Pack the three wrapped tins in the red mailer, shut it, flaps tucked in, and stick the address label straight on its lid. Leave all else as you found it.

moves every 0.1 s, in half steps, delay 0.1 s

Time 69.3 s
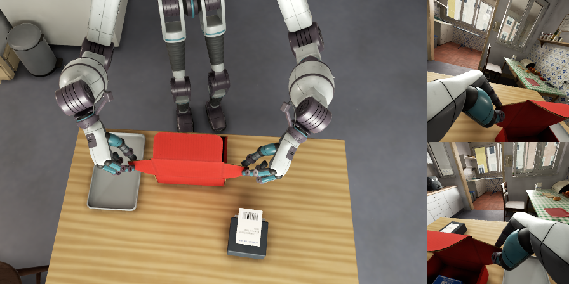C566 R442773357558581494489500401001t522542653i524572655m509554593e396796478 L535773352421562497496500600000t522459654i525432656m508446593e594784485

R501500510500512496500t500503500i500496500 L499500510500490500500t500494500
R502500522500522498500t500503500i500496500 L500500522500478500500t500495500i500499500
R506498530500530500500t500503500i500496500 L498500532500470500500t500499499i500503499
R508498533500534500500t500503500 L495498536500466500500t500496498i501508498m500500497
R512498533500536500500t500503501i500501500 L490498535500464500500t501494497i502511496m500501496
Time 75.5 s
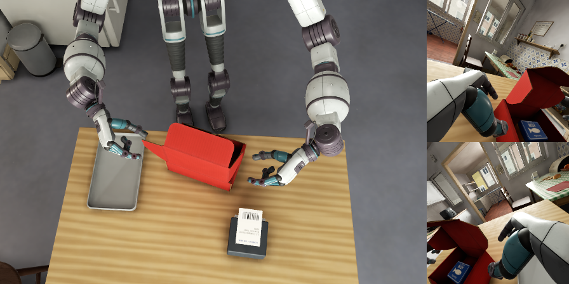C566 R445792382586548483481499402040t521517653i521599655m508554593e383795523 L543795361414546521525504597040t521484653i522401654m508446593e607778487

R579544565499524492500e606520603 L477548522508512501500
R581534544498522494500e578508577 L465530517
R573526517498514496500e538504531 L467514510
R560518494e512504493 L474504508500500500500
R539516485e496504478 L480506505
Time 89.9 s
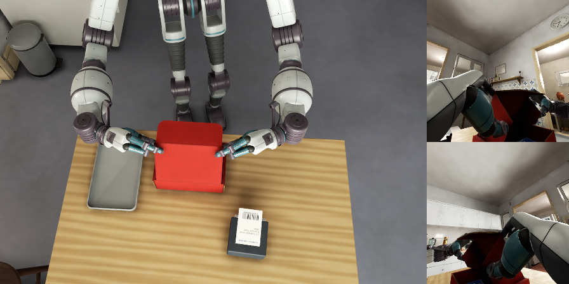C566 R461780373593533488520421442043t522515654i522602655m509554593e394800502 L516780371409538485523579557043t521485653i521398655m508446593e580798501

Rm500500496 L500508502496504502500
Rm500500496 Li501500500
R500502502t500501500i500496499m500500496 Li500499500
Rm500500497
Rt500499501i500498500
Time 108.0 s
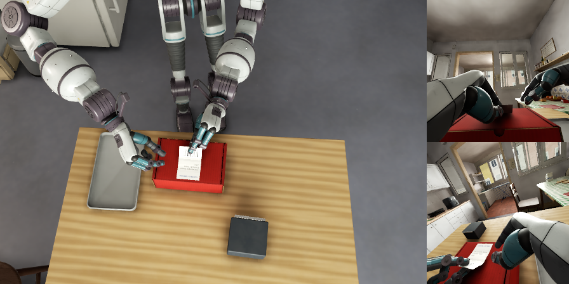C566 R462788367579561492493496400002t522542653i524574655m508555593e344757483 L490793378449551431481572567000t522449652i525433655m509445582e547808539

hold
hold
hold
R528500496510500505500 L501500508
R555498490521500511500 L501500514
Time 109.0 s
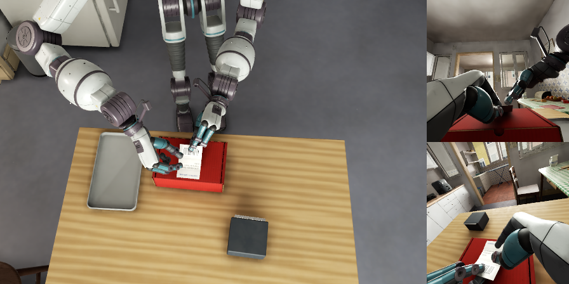C566 R479789365573568506493516402002t522542653i524574655m508555593e358765466 L490793379449551430481573566000t522449652i525432655m509445582e547808541

R522526496
R506528500
R500522502 L500498502
hold
Rt499500500 Lt502496499
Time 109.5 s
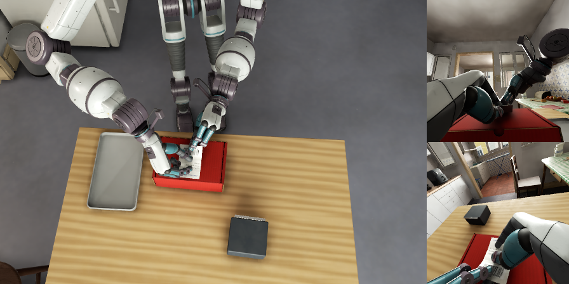C566 R485794364571570512494523403002t522542653i524574655m508555593e364768461 L490793379449551430482573566000t521450652i525433655m509445581e547808540

Lm500500501
hold
R500502500
R500504500t498500500i499502501
R500506500
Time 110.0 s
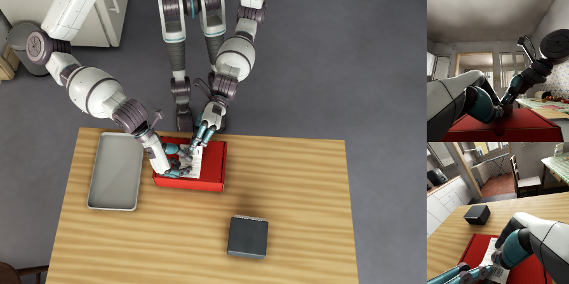C566 R485794364571570511494522403002t522541653i524573655m508555593e364768462 L490793379449551430482573566000t522450653i525433655m509445582e548808540

R500508500
R500510500t498501500
Ri499503501 Lt502495499m500500499
Ri499504501 Lt502493498i501505498m500500498
Lt502492498i501507498
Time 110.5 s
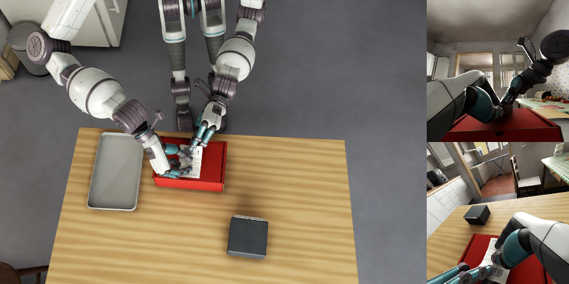C566 R485795364571569511494522403002t522541654i524572655m508555593e364768462 L490793379449551430482573566000t522450653i525433655m509445582e548808540

Rt498501499i499505500 Lt502491497i501508497m500499498
Lt502493498i501507498
R500508502498500502500t498502499i499506501 Lt500498499i500502499m500500501
R500508502494500502500 Lt500501500i500499500
R500508502490500503500t499503499i499502500 Lt500501500
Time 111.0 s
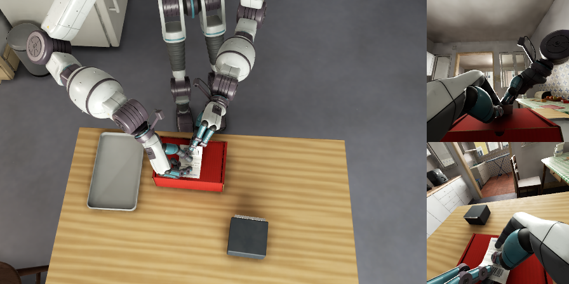C566 R485795364571570511494522403002t522541653i524573654m508555593e364769462 L490793379449551430482573566000t522450653i525433655m509444579e547808540

R500510502490500501500t500507498i500497499m500499497 Lt501501500i500498500
R500510502486500501500t500508498i501495499m500499496
R500510504484500501500t500508498i501495499 Lt501502500i499496500
R500508504480500501500i500497499m500500496e496510524 Lt502505499i499495500m500500502
R500508504478502502500t498502500m500500496e496512526 Lt502506499i499495500m500499505
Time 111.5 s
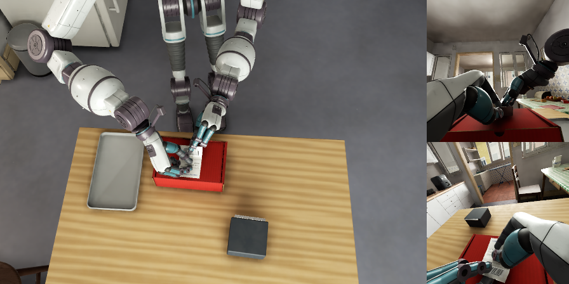C566 R485796364570571504494511401000t524548652i525569653m508554590e363770466 L490793379449551430482573566000t520454653i525431655m509445581e548808540

R500508504480502501500t498500500i500501500m500500496e500514528 Lt503504499m500501508
R500510504484500501500t496492502i499507502m500500503e504516526 L500498502502500500500t504502500m500500505
Rt495490502m500500503e505512516 L500498500512500499500
R502510500496500500500t494489503 L500500498522500498500i500499500m500500503
Rt493488502i499503501m500500503 L498496494530500498500t504499500m500500503
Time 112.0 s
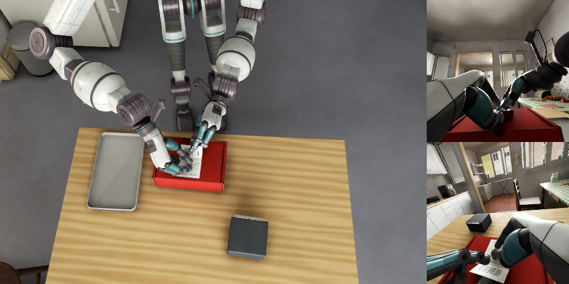C566 R484796364570572493494497400000t526548652i524572654m508554589e363773471 L491793379450553432482571568006t520461653i524426655m509445588e547808540

Rt492488502i499502501 L498498494536500497500t504498500e491502465
Rt491487502i499502501m500500503 L498498496540500499500t504498500m500500502e511500451
Rt491488502 L498500498540500499500m500501502e526498444
Rt490487502 L498500500534500498500t504500501e538496443
R500512504 L498500504528502496500e546494449
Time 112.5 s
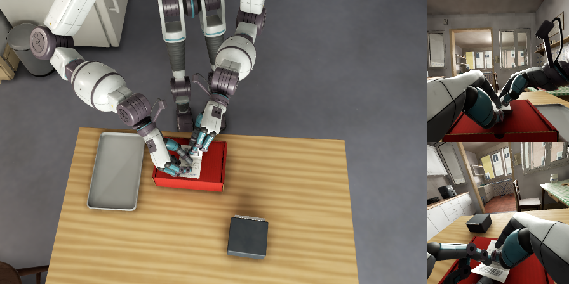C566 R485796364570571493493496400000t524545652i524574655m508554592e363773471 L490794379450571450482548586003t521458652i524425655m509445592e547808530

Rt490487502 L499500516520502499500e554492468
Rt490487502 L500496528512500499500e559492488
Rt490491501i500501500 L503494536e558492504
Rt488496500i500499500 L502490534t502501500e541496511
Rt488498500i500499500 L503492520t498500500e519498511
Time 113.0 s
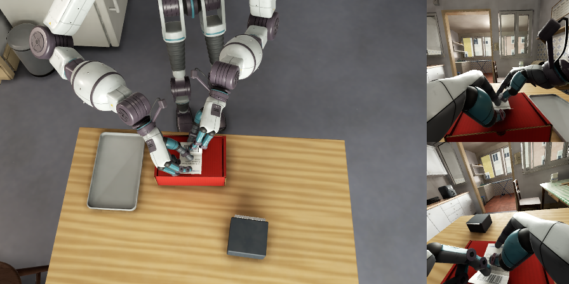C566 R484795365570571493493497400009t524535655i524575655m508554592e363773471 L490794384451578461483535592003t524458653i524425655m509446593e560806524

Rt488499500 L500500506t497500500e504500504
Rt487500499 Le502500498
Rt487501499
Rt487502498
Rt487503498
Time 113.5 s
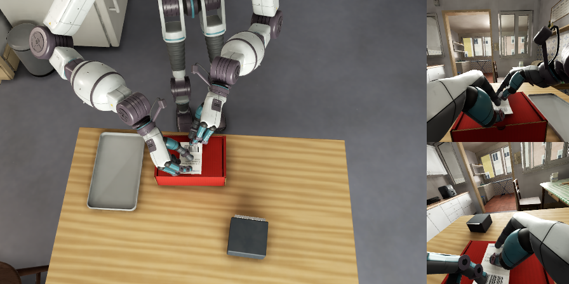C566 R485795365570571493493497400008t523536655i524574655m508554592e363773471 L491793387451578461483535592003t522459653i524425655m509446593e563806526

Rt487504498 L500502496
Rt487505497
Rt487506497
Rt487507497
Rt486508497
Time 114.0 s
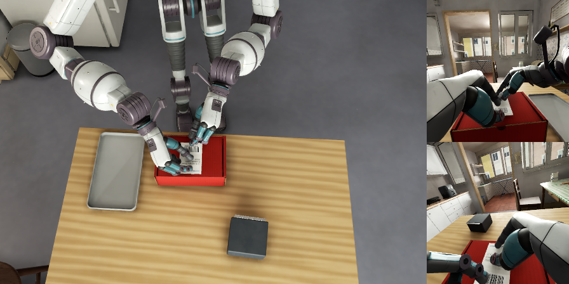C566 R485795365570571494493498400007t523537654i524574655m508554592e363773471 L491793387451578461483535592003t522459653i524425655m509446593e563806526

hold
R498506498t487509496 L500484496502500500500t499504500i499496500e517494481
R498490502t487509496 L502452494506500500500t500508500i499493500e539486449
R499482516496496502500t488508496 L523430488514500499500t500510500i499490500e545480423
R503488536494492502500t493504498 L553432480524498500500t500511500i499489500e544474409
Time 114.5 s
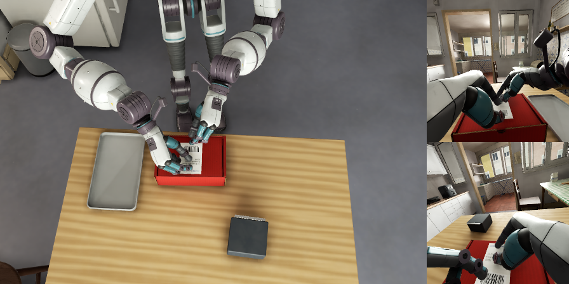C566 R485794366570571493493498400000t515544652i524574655m508554592e363773471 L491788387452579462483534593008t521462653i523421655m509446593e566805521

R502500552494490500500t507497502 L582446474530500502500t500511500i499489500
R504508552496490500500t511495503 L602458471528504504500t500511500i499489500
R503518538t511495503 L612472470523508508500t500510500i499491500
R503526518500496500500 L618480468515510515500
R500526506 L618484470505512520500
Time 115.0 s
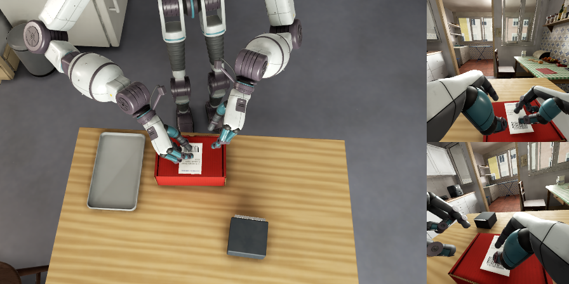C566 R485794376569572495500494400001t519543653i524574655m508554592e358771476 L511775381448583480484513598033t521479654i522405655m509446593e582797503

Rt500499500 L618484472498514524500
Rt498498500 L618486474494516528500
L618488474492516531500e556476524
Rt495496501 L609490476492514527500e537482517
R502510498 L589492482494510523500
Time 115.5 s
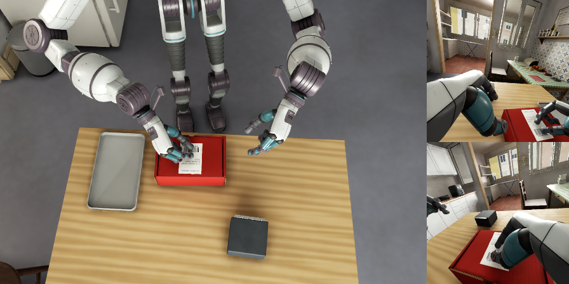C566 R485796377570571496501494400000t524544653i524574655m508554592e357771477 L541770374430570488494511599037t521482653i522402655m509446593e601789506

Rt494496501 L557494488495506516500
Rt494495501 L526498494
Rt493495501
Rt493494501
Rt492494501
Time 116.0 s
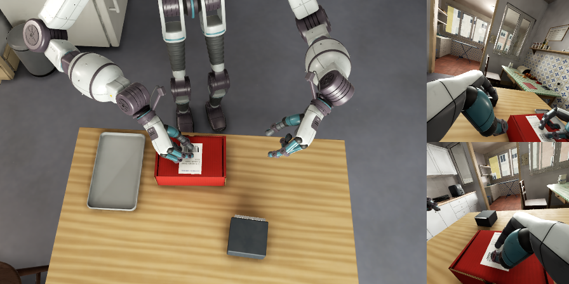C566 R485796377570571496501494400000t524544653i524574655m508554592e358770477 L554768372421561489498515599037t521482653i521402655m509446593e604787507

L500502498
Rt491493501
L500504498
Rt491493501
Rt490492501
hold
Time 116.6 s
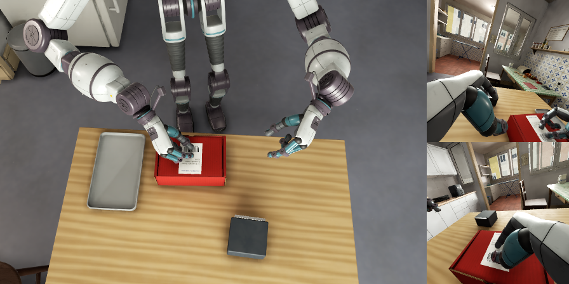C566 R485796377570571496501494400000t523543653i524574655m508554592e358770477 L553769372422561489498514599037t521482653i521402655m509446593e604787508

hold
R500486498t490489500i500503499
R496460498500500500500t489484500i499506500
R476444496505496492500t492481499i499509500
R448446496511492483500t504492500i498511500e429414487
R417458494513492479500t508496500i499511500e408384498
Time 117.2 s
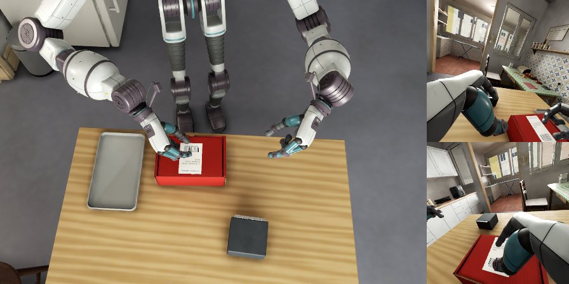C566 R483788376572569499502497400021t513526653i523581655m508554592e355767475 L554769372422561489498515599037t521482653i521402655m509446593e604787507

R401468493510494477500t508496501i499511500e404368509
R393474496506496475500t504493500i499511500 L498500500
R396478497502498478500i499508500
R418482498499502484500
R442488498497502492500t500498500
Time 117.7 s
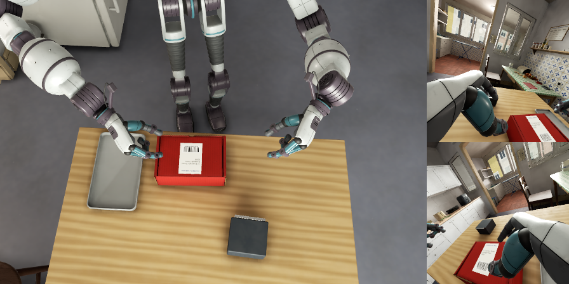C566 R459779375584554505506500400036t521519653i521597655m508554592e332734477 L553769372422561489498515599037t521482653i521402655m509446593e604787507

R458494501498502494500
R460490499496502496500e483452509
R458492499496502496500
R454488497494502500500
R450486496494502502500
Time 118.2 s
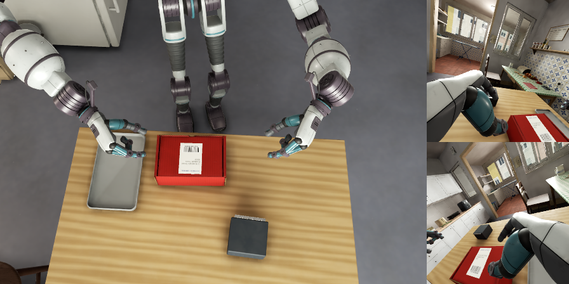C566 R447776375586551501504496400038t521517653i521598655m508554592e326718480 L553769372422561489498514599037t521482653i521402655m509446593e604787507

R449484494494502504500
R445488494494502504500
R441482492493502509500
R439482492493502511500
R441480488493502511500e493502539
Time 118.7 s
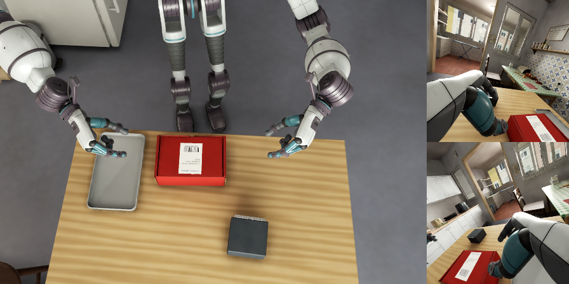C566 R433772373583556497502491400038t521517653i521598655m508554592e323715489 L553769372422561489498514599037t521482653i521402655m509446593e604787508

R443484490493502511500
R451486491495502508500
R474490496496502504500
hold
hold
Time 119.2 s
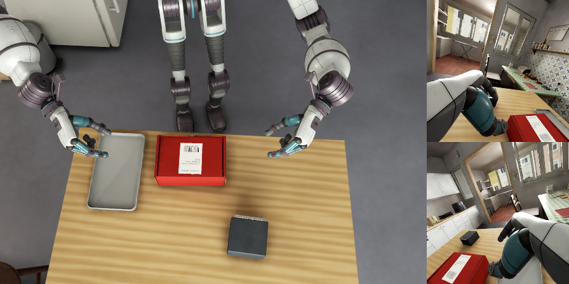C566 R422768371579561493502486401038t521517653i521598655m508554592e322716497 L553769372422561489498515599037t521482653i521402655m509446593e604787507

hold
R500502500
hold
R500502500 L500498502
L500498502
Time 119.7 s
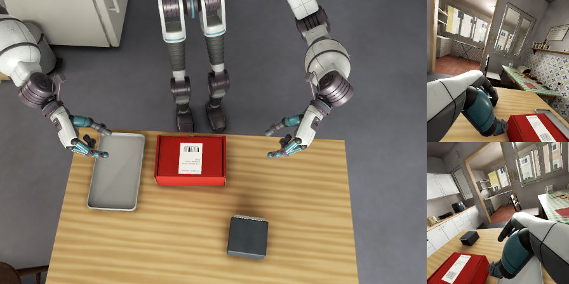C566 R422768371579561493501486401038t521517653i521598655m508554592e322716497 L553769372422561489498514599037t521482653i521402655m509446593e604787507

hold
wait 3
R500502500
hold
hold
hold
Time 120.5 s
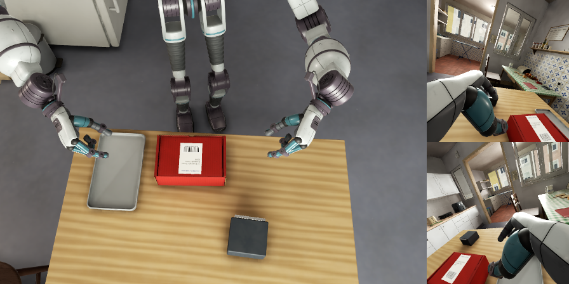C566 R422769371579561493501486401038t521517653i521598655m508554592e322716497 L553768372422561489498514599037t521482653i521402655m509446593e604787508

hold
hold
hold
hold
hold
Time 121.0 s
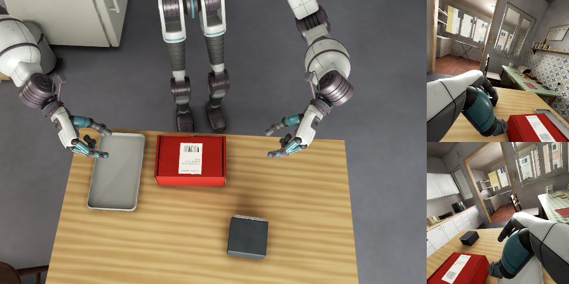C566 R422769371579561493501486401038t521517653i521598655m508554592e322716497 L553768372422561489498514599037t521482653i521402655m509446593e604787508

hold
hold
hold
hold
hold
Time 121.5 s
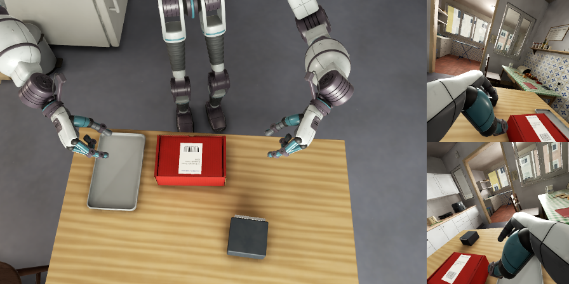C566 R422769371579561493501486401038t521517653i521598655m508554592e322716497 L553768372422561489498514599037t521482653i521402655m509446593e604787508

done
